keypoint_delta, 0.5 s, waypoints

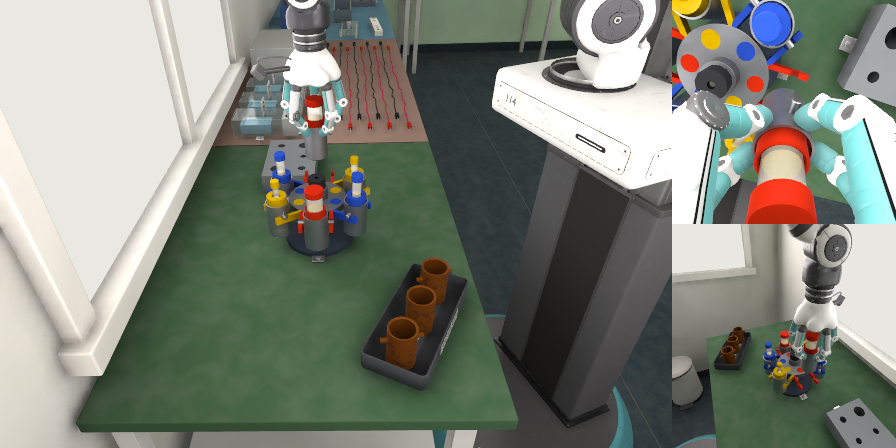R -53 400 885, 0 100 0, 59 0 81, 38, tips 0 -27 146, 25 -8 146, 16 22 146, -16 21 146, -26 -8 146. Base. Camera 615, -2 59 81, 100 3 0

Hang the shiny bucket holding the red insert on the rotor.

R502524504509500513492500489t500529482i463514472m476467472r525468471l540511471 B500500500
